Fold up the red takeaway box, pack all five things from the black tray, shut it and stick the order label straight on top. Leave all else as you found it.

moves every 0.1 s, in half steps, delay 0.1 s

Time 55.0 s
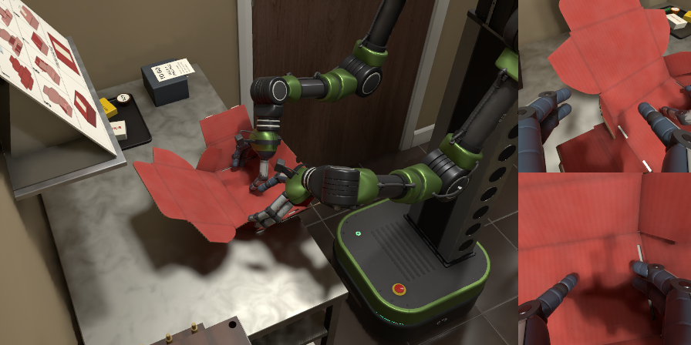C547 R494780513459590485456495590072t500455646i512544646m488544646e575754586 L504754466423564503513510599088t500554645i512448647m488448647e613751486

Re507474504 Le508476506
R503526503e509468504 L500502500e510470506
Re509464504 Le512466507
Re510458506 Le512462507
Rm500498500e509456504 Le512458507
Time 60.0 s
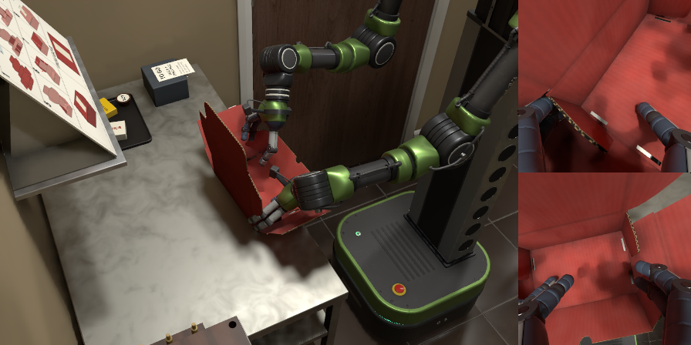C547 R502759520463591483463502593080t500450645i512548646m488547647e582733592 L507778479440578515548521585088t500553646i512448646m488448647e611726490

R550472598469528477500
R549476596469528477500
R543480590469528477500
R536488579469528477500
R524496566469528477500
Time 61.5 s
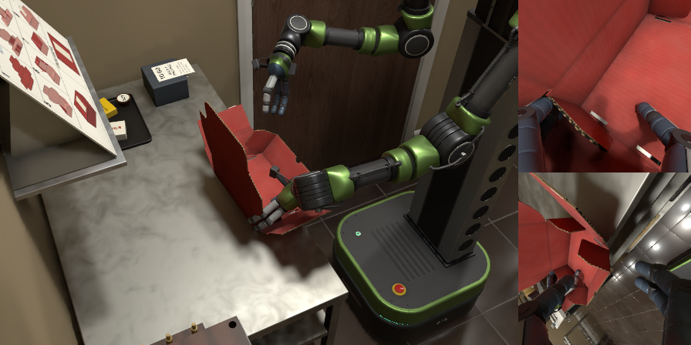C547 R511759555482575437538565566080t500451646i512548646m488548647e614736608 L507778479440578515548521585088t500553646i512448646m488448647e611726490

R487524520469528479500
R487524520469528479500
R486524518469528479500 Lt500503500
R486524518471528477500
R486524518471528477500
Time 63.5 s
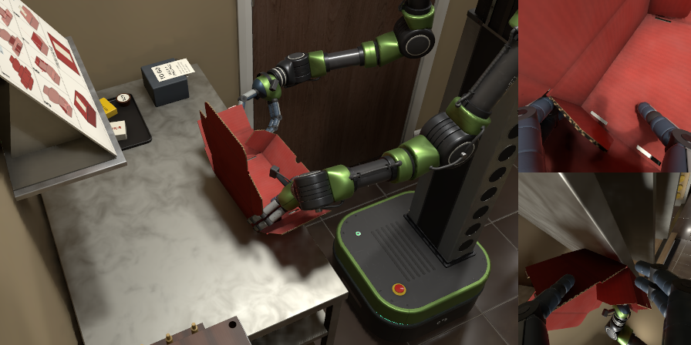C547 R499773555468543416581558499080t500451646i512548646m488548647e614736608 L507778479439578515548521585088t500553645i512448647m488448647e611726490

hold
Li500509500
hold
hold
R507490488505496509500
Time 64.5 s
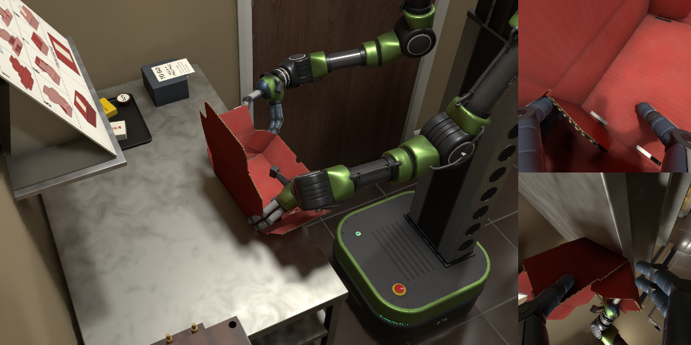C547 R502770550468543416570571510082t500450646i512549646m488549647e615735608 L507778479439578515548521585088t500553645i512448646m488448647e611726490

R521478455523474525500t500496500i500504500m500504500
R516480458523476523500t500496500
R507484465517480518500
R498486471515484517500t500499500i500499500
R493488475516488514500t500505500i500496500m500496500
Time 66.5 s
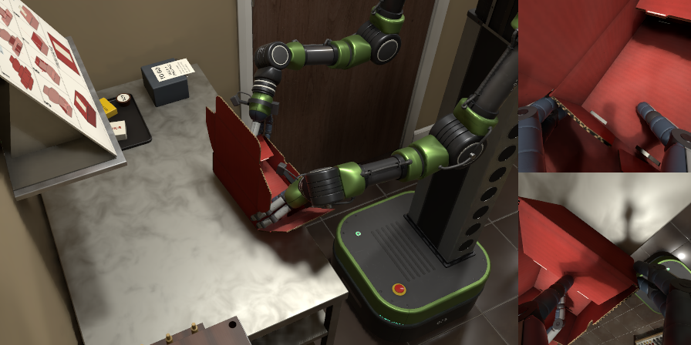C547 R502769529493597477529524593079t500450645i512546647m488547646e587735599 L509776479432573510543528586087t500553646i512449647m488448647e618729493

R500522500537498490500t500524498i500484499m500484499 Li500506499
R501520504531498492500t500524496i500484498m500483498
R501518504525498493500i500485498m500484498 Lt500505500
R501516504517498495500t500511498i500486498m500485498 Li500506499
R501514504512496497500t500502500i500492499m500491499 Li500506499
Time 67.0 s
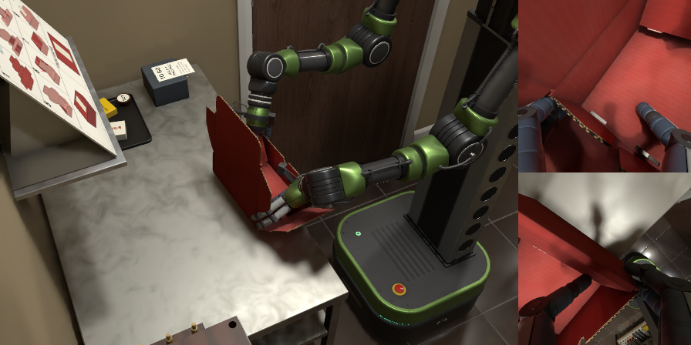C547 R502773530500600502528498596040t500476642i512532646m488533645e579732592 L509776480432573510543528586087t500552645i512449647m488448647e618729493

R501514504508496498500t500494502i500498500m500497500 Lt500506500
R501516504506496498500t500489503i500502501m500502501
R502516506506498498500t500492503i500500502m500500502 Li500505500
R502512508t500495502 Lt500507501
R503508510i500501501m500496501
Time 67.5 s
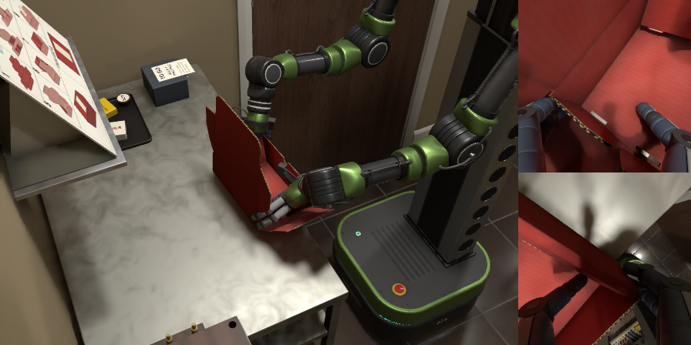C547 R503776531502600508526491596047t500468645i512532647m488532647e577731590 L508776480432573510543528586087t500553645i512449647m488448647e618730493

R503508510t500506499i500496499m500496499
R503508510 Li500504499
R503508510t500508499i500495499m500497499 Lt500507499
R503506510498500501500t500507499m500498499 Li500503499
R503504510494502502500i500497500m500497500
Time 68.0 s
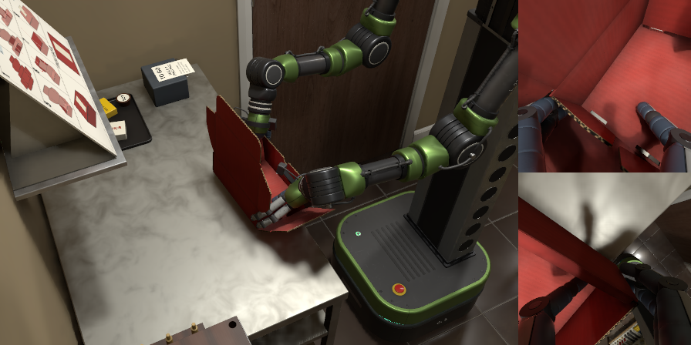C547 R503778532502600509526491596039t500471645i512527646m488527646e578732591 L509776479432573510543528586087t500553646i512449647m488448647e618730493

R503502510491504505500t500505499i500497500m500497500
R503502510489506505500t500505499
R503500510489508505500t500506499i500497500m500497500 Li500502499
R503500510487508506500t500507499i500497500m500497500
R503500510487508506500t500508498i500496499m500497499
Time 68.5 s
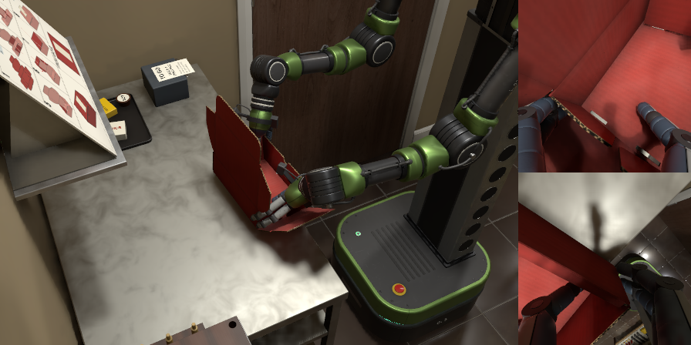C547 R504778534499600502529499596033t500473645i512523646m488523646e582733594 L509776480432573510543528586087t500553645i512449647m488448647e618730493

R501502510487508506500t500509498i500496499m500496499
R501502510488508508500t500510498i500496499m500496499
R501502512488508508500t500511497i500496499m500496499 Lt500508500i500502500
R501500512487508506500t500512497i500496499
R501500512488506503500t500513496i500496499m500497499 Li500501500
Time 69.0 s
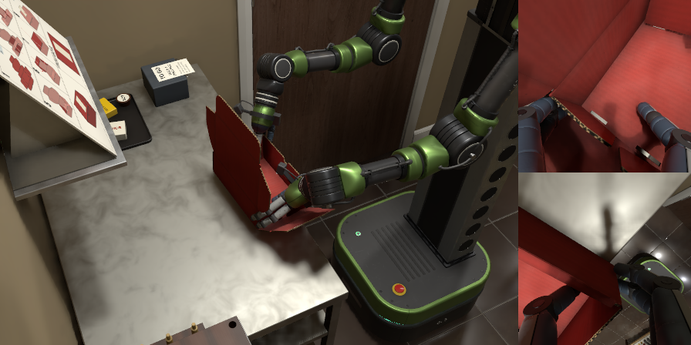C547 R504778534494600492534509594027t500474645i512520645m488518645e587735598 L508776480432573510543528586087t500553645i512449647m488448647e618730493

R499500511489504499500t500514495i500496499
R498500509491502498500t500515495m500497499
R498500507491502496500t500515495i500495499
R498498507493502496500t500515495m500498499 Li500500499
R498498507493502496500t500517495i500493499m500496500
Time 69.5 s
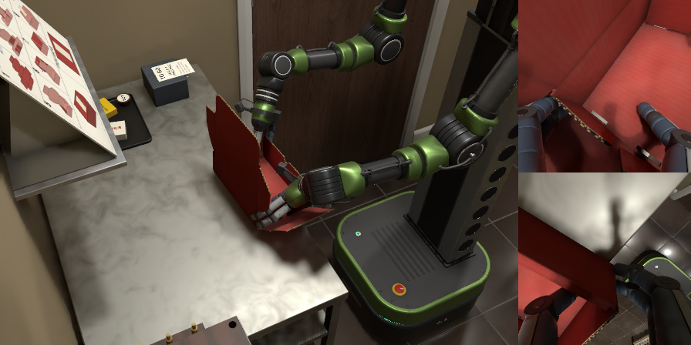C547 R504778535495599485536516592023t500477644i512519645m488514644e589735600 L508776480432573510543529586088t500554646i512449647m488448647e618730493

R498498507493500496500t500517494i500492498m500496499 Lt500506500
R498500507491500496500t500518494i500490498m500496499
R498500509490500494500t500518494i500489497m500495499 Li500499499
R498500509490502494500t500519493i500488496m500495498
Rt500519493i500487496m500494498
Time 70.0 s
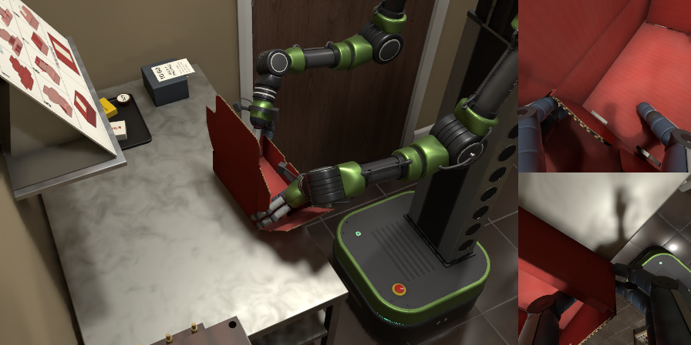C547 R504778535499598479536520591018t500480644i512518645m488512643e589735600 L508776480432573510543529586088t500553646i512449647m488448647e618730494

Rt500520492i500487496m500493498
Rt500521491i500487496m500493497
Rt500522491i500486496m500492497
R499500504i500485495
Rm500492497
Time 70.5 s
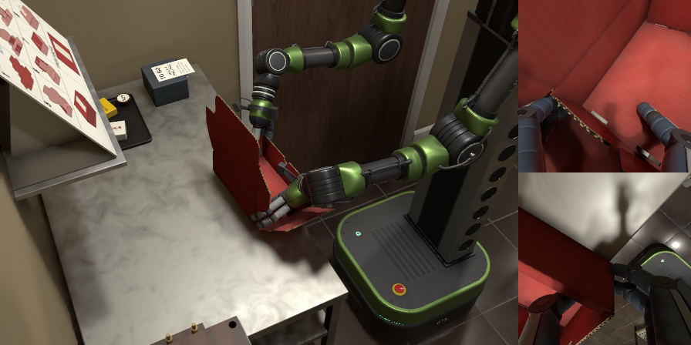C547 R504778535500597477537521591015t500481644i512517645m488510643e589735601 L508776480432573510543529586088t500553646i512448647m488448647e618730494

R499500504502500501500
R501500504507500504500
R501502502512502507500
R501502502515502508500t500521491i500484495m500491496 Li500499499
R501502502515502510500
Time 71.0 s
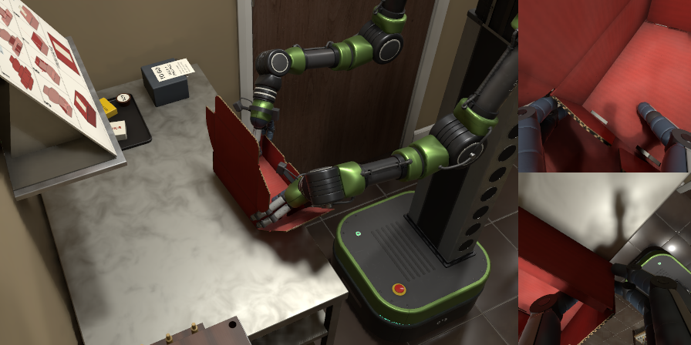C547 R504778535497598482536518592014t500483644i512517645m488510644e589735600 L508776480432573510543528586088t500553646i512448647m488448647e618730493

R501502502517500510500 Lt500506499
R501504502517502510500
R499504502517502510500
R499508504514502506500 Li500500499
R499514504 Lt500506500
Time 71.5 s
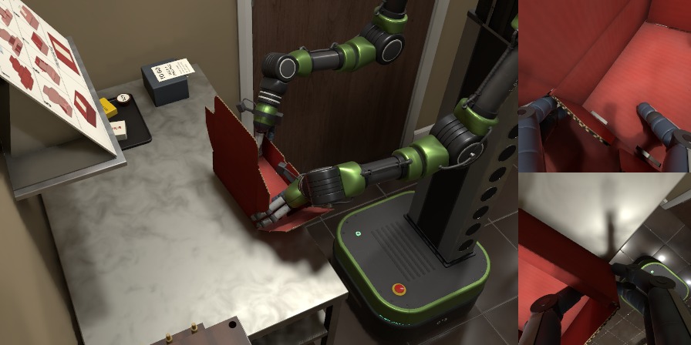C547 R504778535490599493535510593012t500484644i512517646m488510643e590735599 L508777480432573510543529586088t500553645i512448647m488448647e618730494

R500520506t500519492i500483493m500490496
R500526506
R500532506502502499500
R500538506t500519492i500485494m500492497 Li500501499
R498534507 Lt500507501
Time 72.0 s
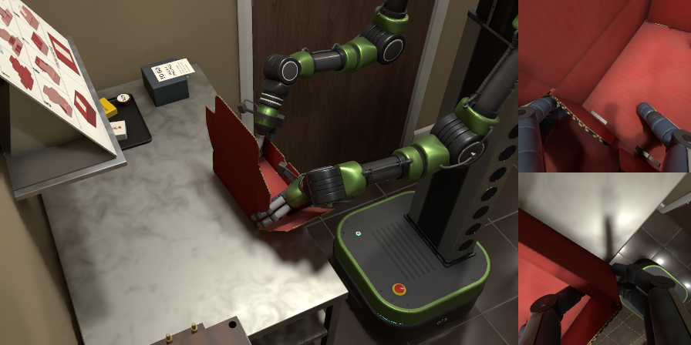C547 R504779535488599495535509593011t500485643i512517646m488510643e590735599 L509776480432572509542529586088t500553645i512447646m488448647e618729494

R498518507
R498508509
R498508507
L502520499488500501500
R500508506
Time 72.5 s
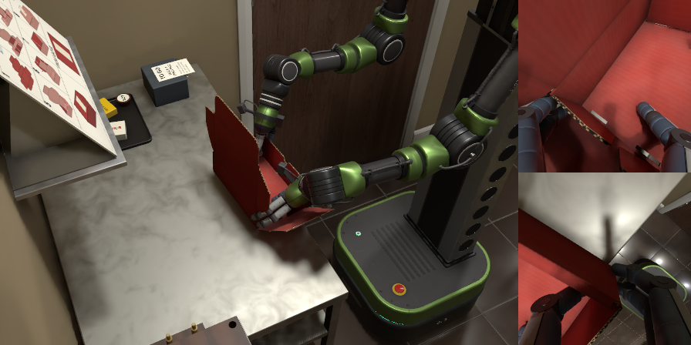C547 R504779535488599496535508593010t500486642i512517645m488510643e590735599 L509776480432573510543528586088t500553646i512448646m488448647e618730493

L502518501i500501500
Lt500507499
hold
Lt500504500
Lt500498500i500504500m500503500
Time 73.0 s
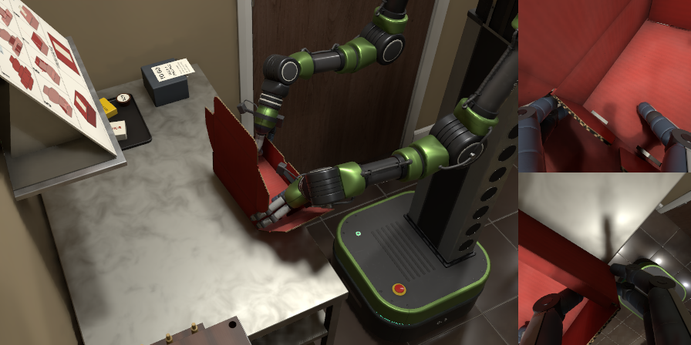C547 R504779535488599496535508593006t500488642i512515645m488508642e590735599 L508776480432573510543528586089t500554646i512448647m488448647e618729493

Lt500496500m500504500
R499506504500500500500 Lm500503500
Rt500514494i500485495m500492498 Lt500499501i500504500m500501500
R499506502 Lt500500501i500504500m500499500
Rt500513494m500493498 Lt500501501i500503500m500498500
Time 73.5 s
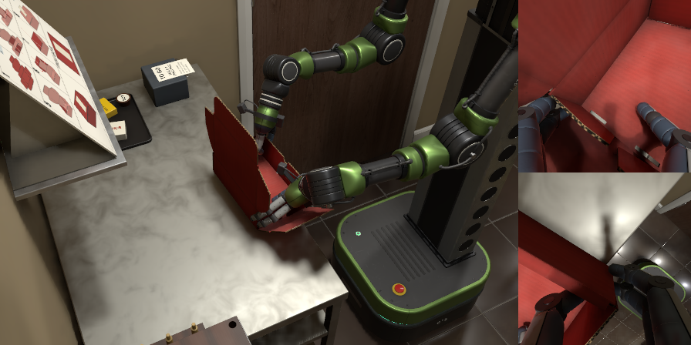C547 R505779536488599497535507593002t500491641i512513644m488506642e590735599 L509777480432573510543528586086t500552645i512446647m488451647e618730494

Rt500511495i500489496m500495498
R498504499t500504498i500496498m500498499 Lt500502500
R497502497t500499500i500501500m500501500 Li500503500m500499500
R496502495t500498500i500502500m500502500
R496500495t500498500 Lm500499500
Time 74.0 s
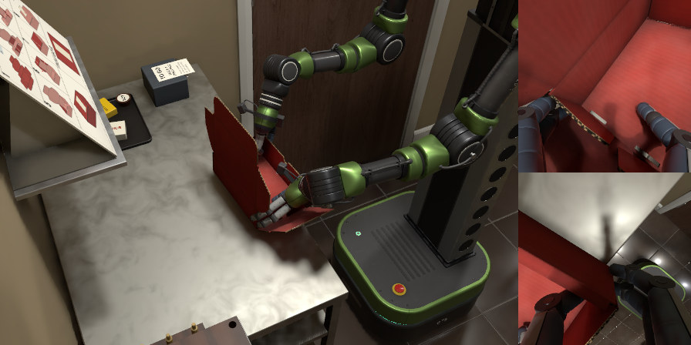C547 R504779535488599497535507593004t500490642i512515644m488507642e590735599 L509777480432573510543528586087t500552645i512446647m488449647e618730494

R495492495m500501500 Lt500502501
R493484496498498501500
R490478494498496501500m500499500
R488476495t500495504i500503502m500507504 Li500502500
R491480496498496501500t500497504
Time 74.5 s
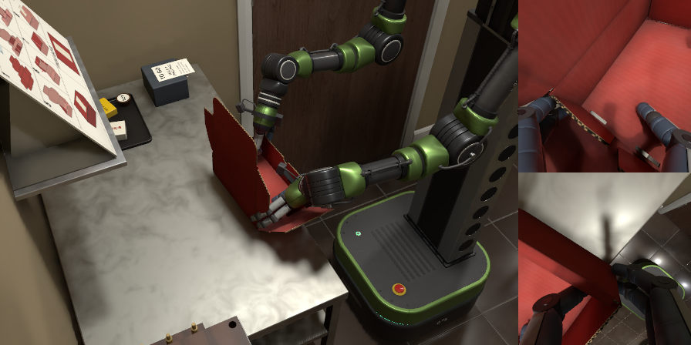C547 R504777535489599496534507594010t500488642i512517645m488513645e589735598 L509777480432573510543528586088t500552645i512446647m488449647e618730494

R494486500496498499500t500499503m500503501
R497492503495498497500t500503501
R499496502495500497500t500505500i500501500
R499498502495500497500t500505500
R501498502493500496500t500505500
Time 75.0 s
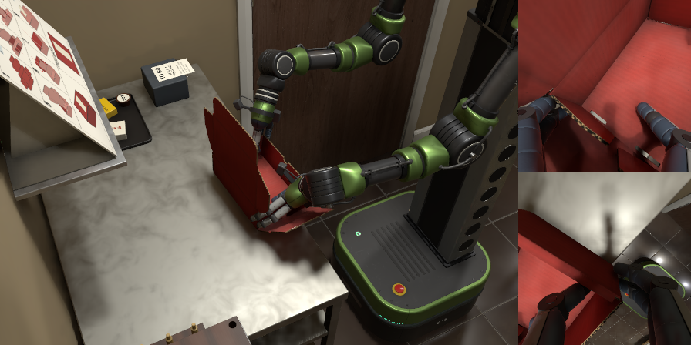C547 R503775535490599493533510594015t500488646i512520647m488520647e587735598 L509777480432573510543528586088t500552645i512446647m488449647e618730494

Rt500507497i500493498m500492498
R501500504495500495500t500514492i500486495m500485494
R501500504495500495500t500521487i500481493m500479491
R499498504493500498500t500519489i500486495
R499496502496500499500i500487495m500481493
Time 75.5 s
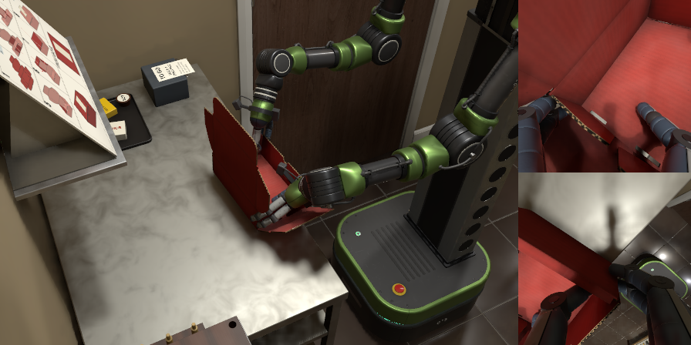C547 R503775535494599489533513594003t500494643i512513645m488515645e587735599 L509777480432573510543528586088t500552645i512446647m488449647e618730494

Rt500516491m500484494
Ri500487495
hold
hold
R498498501503502503500
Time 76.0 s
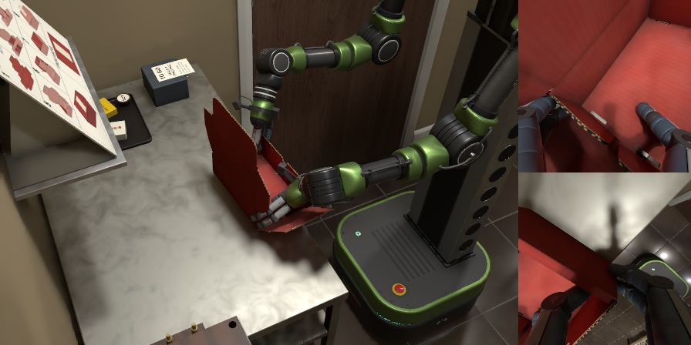C547 R503775535494599488533514594002t500494643i512513645m488514645e587735599 L509777480432573510543528586088t500552645i512446647m488449647e618730494

R498500501508502506500
R498502499513502509500
R498506499513502509500
R498512499510502506500
R498520501
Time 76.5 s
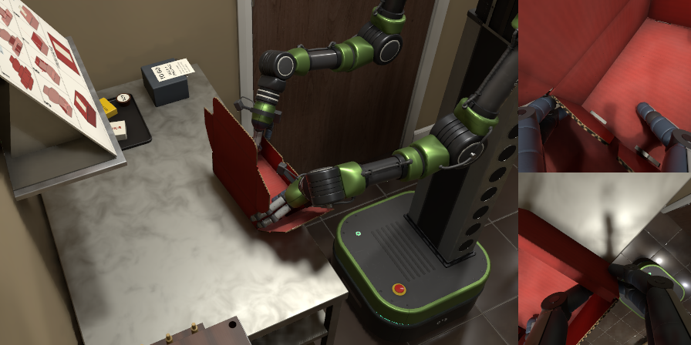C547 R503776535489599495533509594002t500495643i512513645m488513645e588735598 L509777480432573510542528586088t500552645i512445647m488449647e618730494

R499526502
R497532503500500500500
R497538503
R497542503
R497534505
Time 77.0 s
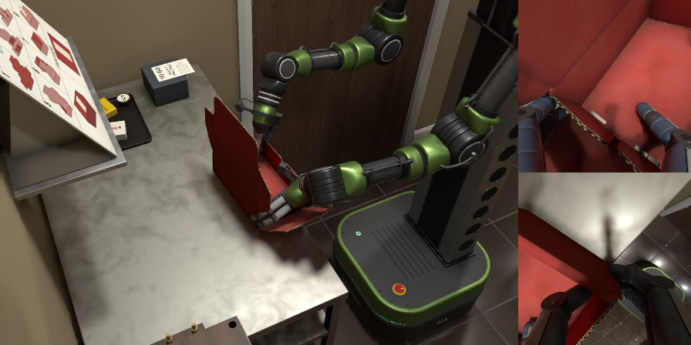C547 R503777534487599496532508594000t500496641i512514644m488513644e588735598 L509777480432572509542529586088t500552645i512445647m488449647e618729494

R497526505
R497524505
hold
hold
R499522502
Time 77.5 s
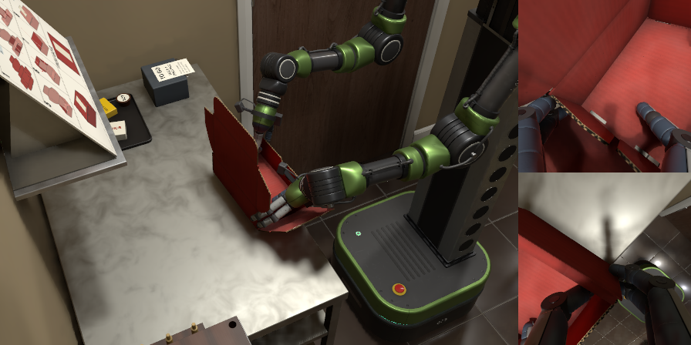C547 R503777534488599496532508594000t500496641i512514644m488513644e588735598 L509777480432572509542529586088t500552645i512445647m488449647e618730494

R499520502t500511495i500489497m500489496
R499518502t500508498i500492499m500492498
R499516502t500505499i500495500m500495499
R498514501t500502499i500498500m500498500
R498512501t500500499i500499500m500499500
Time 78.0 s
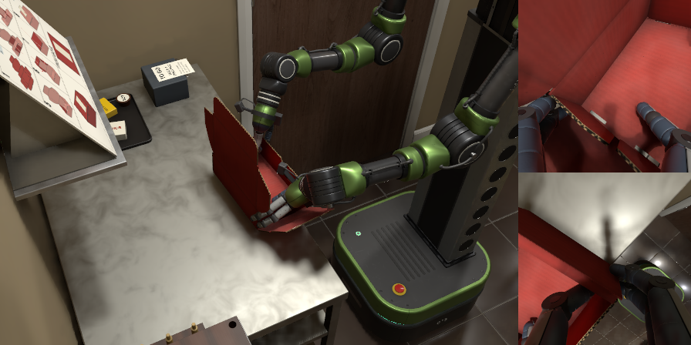C547 R503776534488599496532508594001t500496642i512515645m488513645e588735598 L509777480432573510542528586088t500552645i512445647m488449647e618730494

R498510501t500499499i500501499m500501499
R498502501500500500500t500500499i500499500m500499500
R500470500501490504500t500499500i500501500m500501500
R500434500503478510500t500491502i500506501m500506501 L502514499
R500404500504468514500t500477503i500518501m500518501 L499508496489500499500
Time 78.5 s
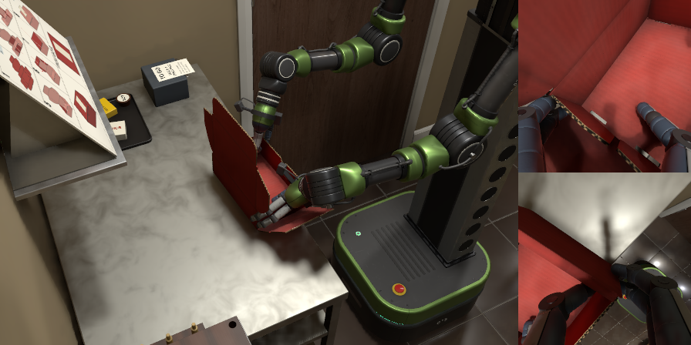C547 R503775534487599496529507595006t500493641i512517645m488516645e588735598 L509777480432573510543528586088t500552645i512446647m488449647e618730493

R501398498504464514500t500466503i500528501m500529500 L495500491490498494500t500501501i500504500
R499428482506462515500t500469502i500525501m500529500 L498490486495496489500t500497501i500506500m500503500
R494460464506460515500t500481501i500513501m500515500 L505478482500496485500t500490501i500509500m500507500
R493488452507458517500i500503500m500503500 L524456489503496489500t500482500i500515500m500513500
R492498448505456517500 L544436500t500477498i500518499m500517499
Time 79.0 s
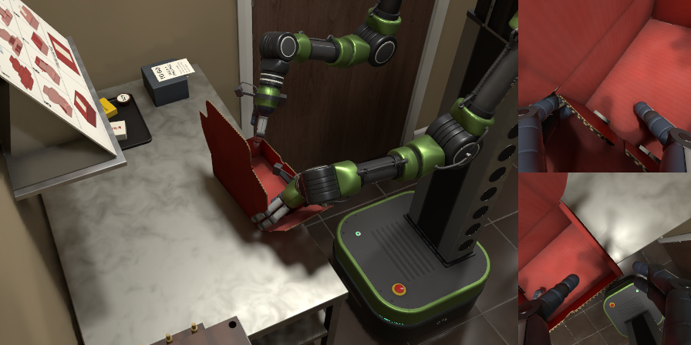C547 R501759530477597495501505600072t500456645i512545647m488546646e584734595 L509775478438578509543524587077t500547646i512453647m488453647e616729492

R492502448505456517500 L561422512502490499500t500485498i500513499m500512499
R492502448505456517500 L571418516505482503500t500490497i500510498m500510499
R492502448505456517500 L570432506510470506500t500514501i500491500m500491501
R490506449505458517500 L566452492512466507500m500489501
R492506465504470514500 L544474488510474506500t500514501
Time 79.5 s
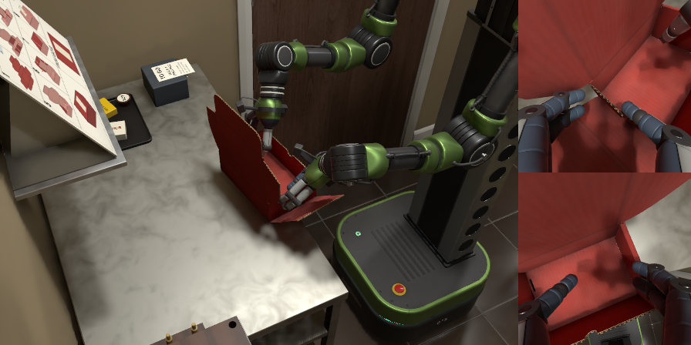C547 R499759519467594490468499595072t500455645i512544646m488544646e579732590 L522759479436577504531520593055t500536645i512463646m488463647e626732496

R497506482 L523490494505486503500
R501502496 L506498498
hold
L502498501
R499506498501496502500 L510494499502496501500
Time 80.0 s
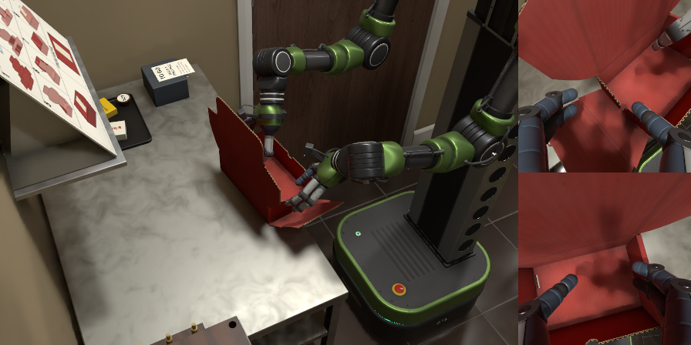C547 R498760515464592488459496591072t500455645i512544646m488544646e578731588 L526757477435576501522518596071t500545645i512457646m488457647e633734498

R500516492501490504500 L520490497505488503500
R498524484502486506500 L529488492505482505500
R497528482500484506500 L533486491507480504500
R498552486499486504500 L540482487509474504500
R500586494 L549476482512468505500
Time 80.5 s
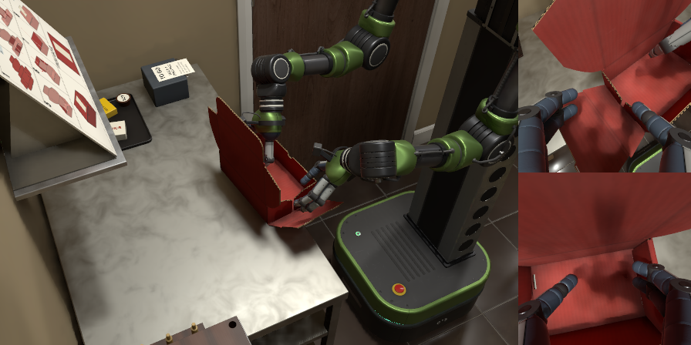C547 R497764512462591485452494587072t500455645i512544646m488544646e577731587 L531755476433575497512514598071t500545645i512457646m488457647e637735500

R502596499 L559472480512462507500
R502576501 L562470477513458509500
R501548502 L565470478513458509500
R502532501 L565470478515458508500
R502522501 L564472476515458508500
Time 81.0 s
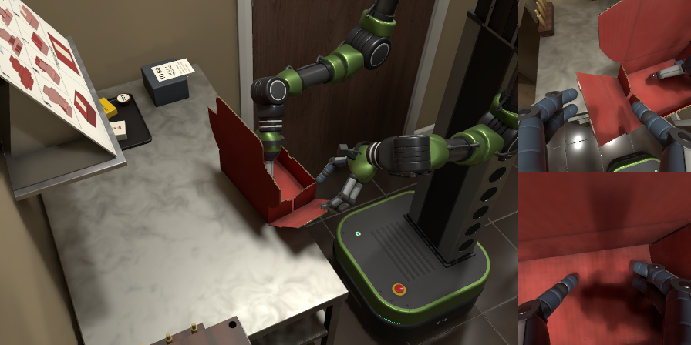C547 R497780511462591484449494586072t500455645i512544646m488544646e578731588 L543749471432572485482504598071t500545645i512456646m488457647e650736507

L560478477515458508500
L551508476512462507500
Rm500499501 L542548478510468506500
Rt500498501 L526588482505480503500
L513612486502490501500
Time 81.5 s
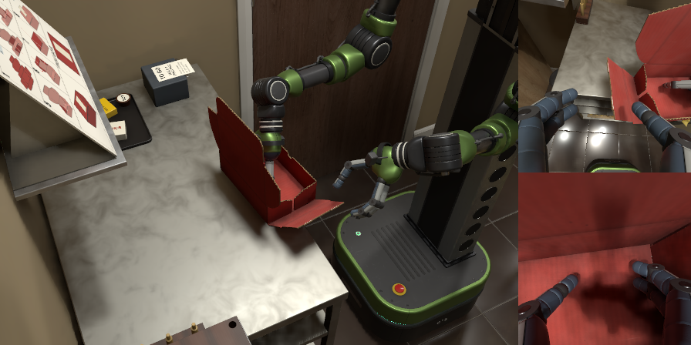C547 R497780511462591483449495586071t500456645i512544646m488545646e578731588 L555750465434571473456493589071t500545645i512456646m488457647e662735517

Rm500498501 L504624491
R501520504 L500626492
Rt500497501m500498501 L500598494
L499554498
hold
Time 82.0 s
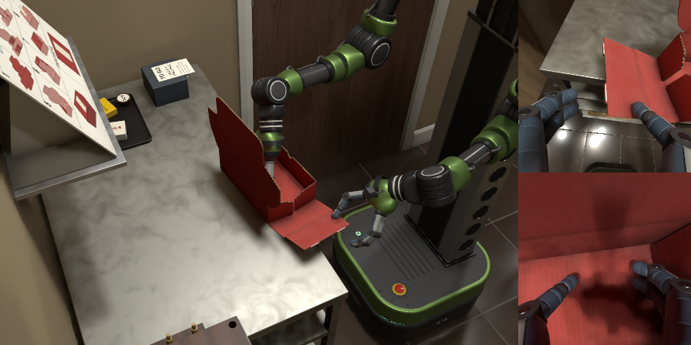C547 R497780511462591483449495586071t500456645i512544646m488544646e578731588 L556775463435570472454492588071t500545645i512456646m488457647e665734520

Rt500497501
Rm500498502
hold
L508500506503500495500
L523498515506500490500
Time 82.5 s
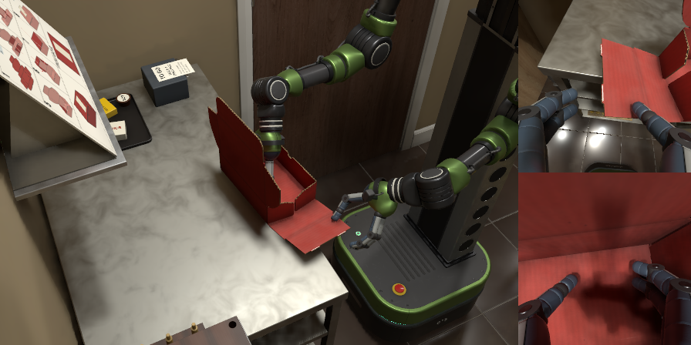C547 R497780511462591483449495586071t500455646i512544646m488544647e578731588 L556776463435570472454493588071t500545645i512456646m488457647e665734520

Rm500499501 L533496522509500487500
L538496525509500487500
Rt500497500 L528510519506498490500
L518532512499498498500
Rm500499500 L505546503495496505500
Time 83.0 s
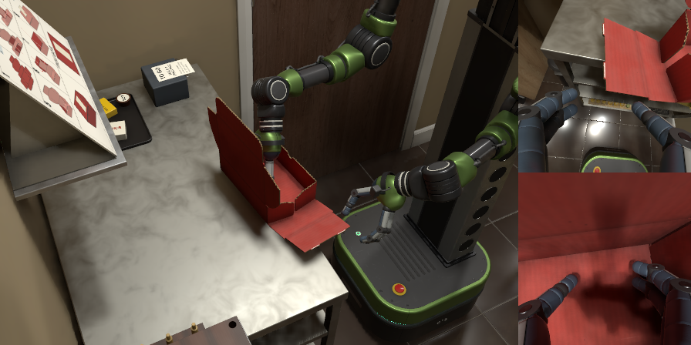C547 R497780511461591483449494586071t500455646i512544646m488544647e578731588 L563776468441577475452492588071t500545645i512456646m488457647e668733523

L497554497494496510500
L497542497494496508500
Rt500496501 L497524497
hold
hold
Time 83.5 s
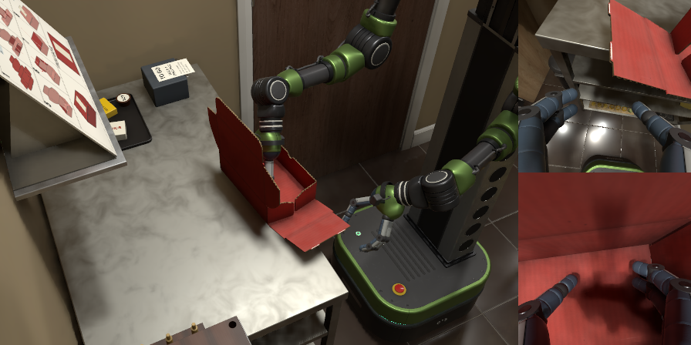C547 R497780511462591483449495586072t500455645i512544646m488544646e578731588 L563785467438573471451493587071t500545645i512456646m488457647e670732525

hold
hold
hold
L498502499
Rm500500501
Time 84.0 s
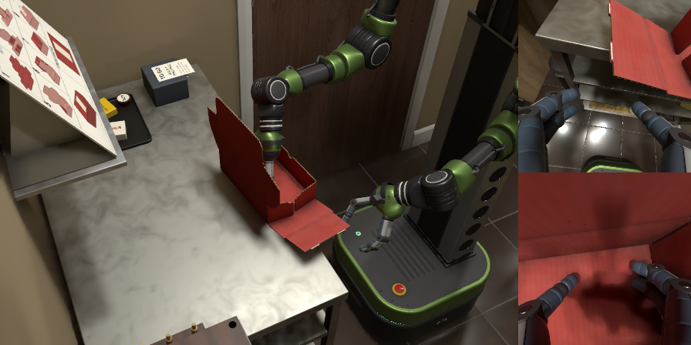C547 R497780511462591483449495586072t500455646i512544646m488544646e578731588 L563785467438573471451493587071t500545645i512456646m488457647e670732525

hold
Rt500496500 L498500501
hold
hold
L480510489501500502500
